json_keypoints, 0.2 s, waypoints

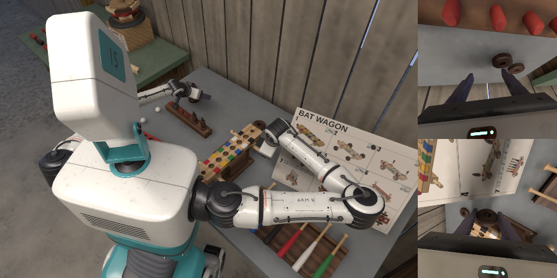R 446 -308 118, 44 10 -89, -87 31 -39, 60. L 774 76 50, 68 -17 -71, 24 97 0, 83. Base. Camera -247 -338 987, 60 24 -76, 27 -96 -9
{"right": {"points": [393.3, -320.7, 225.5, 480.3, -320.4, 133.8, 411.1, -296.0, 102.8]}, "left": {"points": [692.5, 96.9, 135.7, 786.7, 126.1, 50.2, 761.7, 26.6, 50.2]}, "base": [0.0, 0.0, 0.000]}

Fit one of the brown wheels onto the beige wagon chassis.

{"right": {"points": [395.9, -326.0, 196.2, 473.3, -322.7, 98.2, 413.6, -294.0, 76.8]}, "left": {"points": [692.9, 97.3, 135.7, 787.1, 126.1, 50.1, 761.6, 26.7, 50.1]}, "base": [-0.4, 0.0, 0.000]}
